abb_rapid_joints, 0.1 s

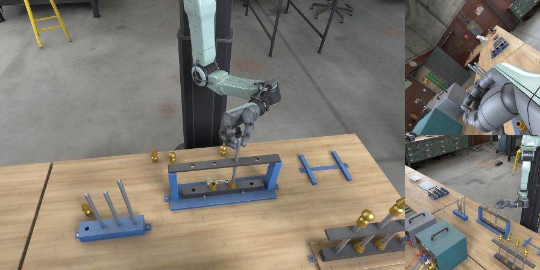R joints -50 0 110 -81 -85 158, 558 183 264, 99 9 -11, 9 -100 -4, 7, tips 20 40 149, 31 66 150, 8 68 149, -14 52 67. Torso joints 749. Camera 1143 149 881, -69 -9 -72, -13 99 1
MoveAbsJ [-50.2,-0.1,109.8,-81.1,-84.9,157.6], vmax, fine, tool0;
g_MoveTo 7.3;
Set_thumb [19.5,40.4,148.8];
Set_index [30.8,65.8,150.0];
Set_middle [7.8,67.7,149.4];
Set_ring [-14.1,51.6,67.1];
Set_torso [748.7];

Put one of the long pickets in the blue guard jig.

MoveAbsJ [-50.2,-0.3,109.0,-81.1,-84.7,158.5], vmax, fine, tool0;
g_MoveTo 0.0;
Set_thumb [22.5,51.4,145.7];
Set_index [29.2,59.5,148.2];
Set_middle [7.6,64.9,148.3];
Set_ring [-14.1,51.6,67.0];
